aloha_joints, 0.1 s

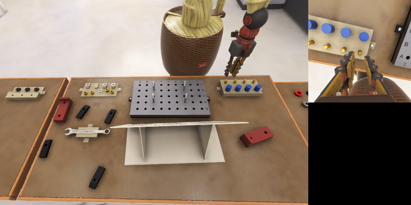R joints -8 -1 42 120 0 19 12, 381 47 105, 0 0 -100, -8 -100 0, 23. Torso joints 322. Base. Camera 858 -497 709, -57 15 -81, 31 95 -4
[-0.134, -0.019, 0.730, 2.090, -0.006, 0.336, 0.217, 0.17, 0.322, 0.000, 0.000, 0.000]

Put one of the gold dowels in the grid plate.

[-0.134, -0.004, 0.741, 2.081, -0.006, 0.320, 0.217, 0.17, 0.322, 0.000, 0.000, 0.000]
